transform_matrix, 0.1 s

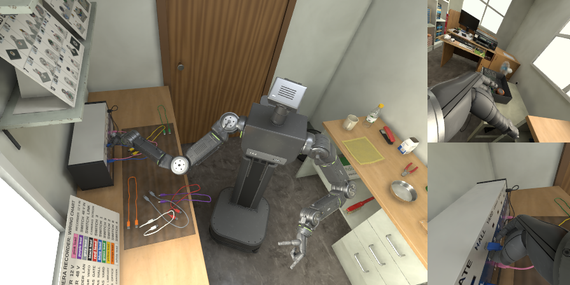R 216 -827 198, 42 -63 -65, -89 -44 -16, 14, tips 11 21 104, 12 58 105, 6 37 59, -9 34 52, -18 33 47. L 501 180 201, 56 -74 -37, -76 -64 11, 61, tips 13 11 103, 13 -88 104, 5 -37 62, -8 -34 56, -18 -32 50. Base. Camera 914 -106 1282, -64 -13 -76, -29 95 8
right matrix: 0.187 -0.887 0.423 0.216 -0.645 -0.436 -0.628 -0.827 0.741 -0.155 -0.654 0.198; gripper: 0.014; thumb: 0.011 0.021 0.104; index: 0.012 0.058 0.105; middle: 0.006 0.037 0.059; ring: -0.009 0.034 0.052; little: -0.018 0.033 0.047
left matrix: 0.320 -0.762 0.563 0.501 -0.218 -0.638 -0.739 0.180 0.922 0.114 -0.370 0.201; gripper: 0.061; thumb: 0.013 0.011 0.103; index: 0.013 -0.088 0.104; middle: 0.005 -0.037 0.062; ring: -0.008 -0.034 0.056; little: -0.018 -0.032 0.050
base: 0.000 0.000 0.000

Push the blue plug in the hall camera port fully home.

right matrix: 0.188 -0.886 0.423 0.212 -0.645 -0.436 -0.627 -0.819 0.740 -0.156 -0.654 0.197; gripper: 0.013; thumb: 0.012 0.022 0.104; index: 0.012 0.057 0.105; middle: 0.006 0.037 0.061; ring: -0.008 0.033 0.054; little: -0.018 0.034 0.048
left matrix: 0.321 -0.762 0.563 0.501 -0.218 -0.638 -0.739 0.181 0.922 0.114 -0.371 0.201; gripper: 0.060; thumb: 0.013 0.010 0.103; index: 0.013 -0.089 0.104; ring: -0.009 -0.034 0.055
